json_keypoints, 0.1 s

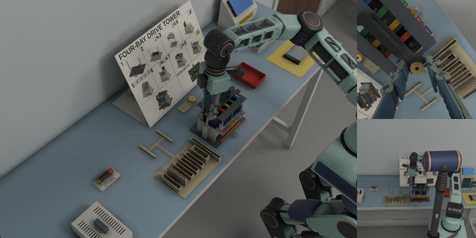R 444 317 152, -1 0 -100, -94 35 1, 35. Base. Camera -147 1064 1212, 45 -46 -76, -68 -73 4
{"arm": {"points": [444.3, 316.7, 272.2, 469.6, 307.5, 152.0, 417.8, 326.9, 152.4]}, "base": [0.0, 0.0, 0.000]}

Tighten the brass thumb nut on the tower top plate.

{"arm": {"points": [444.6, 317.3, 271.9, 460.9, 313.1, 151.8, 427.0, 322.1, 152.0]}, "base": [-0.1, -0.2, 0.000]}
